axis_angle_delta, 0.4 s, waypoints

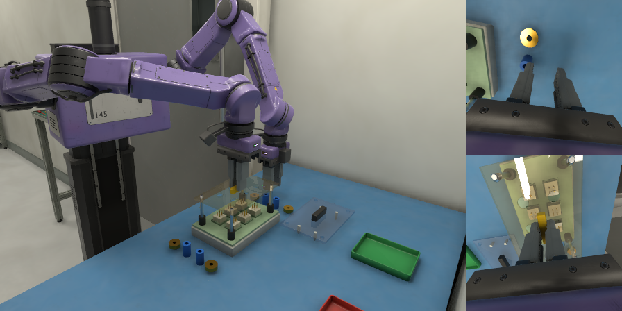R 536 103 126, 0 0 -100, -99 -16 0, 11. L 488 283 54, 0 0 -100, -16 99 0, 34. Base. Camera 1050 -369 457, -70 62 -35, 66 75 1

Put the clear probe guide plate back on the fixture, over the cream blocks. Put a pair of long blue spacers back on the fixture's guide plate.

right position: 0.0 0.0 -1.1; gripper: 0.0
left position: 0.0 0.0 0.0
